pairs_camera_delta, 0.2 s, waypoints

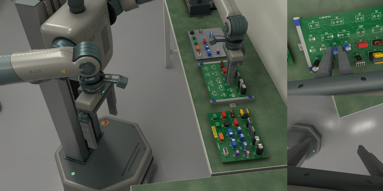R -122 96 1035, 7 72 69, -37 66 -65, 128. L 366 -75 1468, 7 72 69, -8 -68 73, 15. Base. Camera 1039, -7 -72 -69

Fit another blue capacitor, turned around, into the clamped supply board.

R: position x=+1 y=+0 z=+0 rotation rx=-0.1 ry=+0.0 rz=+0.0 | L: position x=+1 y=+4 z=+4 grip=-15 | base forward=-1 left=+0 turn_left=+0.0
